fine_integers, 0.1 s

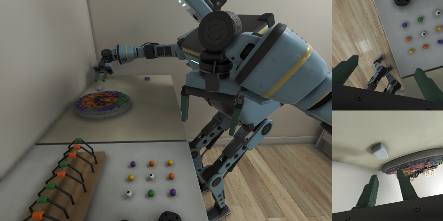R 587 -500 63, 38 77 -52, -89 45 2, 37. L 392 363 201, 0 0 -100, 61 -79 0, 110. Base. Camera 636 670 439, -35 -81 -48, -92 39 1
58676,-49998,6303,-11378,18732,6586,3729,39188,36283,20132,29755,10068,-54,11000,0,0,0

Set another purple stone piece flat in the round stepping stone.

58970,-49645,6011,-10974,17939,6880,3729,39161,36309,20124,29757,10068,-55,11000,-4,18,1
